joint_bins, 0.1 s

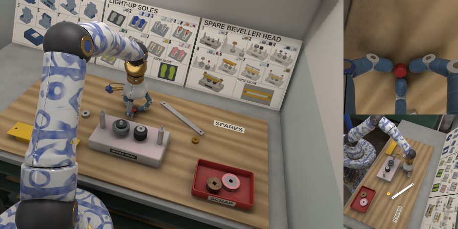R joints -17 40 -24 88 19 56 -13, 580 7 16, 0 0 -100, 100 0 0, 28, tips 0 -22 133, 19 11 132, -19 11 132. Torso joints 487. Base. Camera -146 -237 721, 73 10 -67, 25 -96 13

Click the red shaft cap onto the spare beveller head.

128 128 128 128 128 128 128 33 128 129 128 127 128 128 129 128 128 128 128 128 128
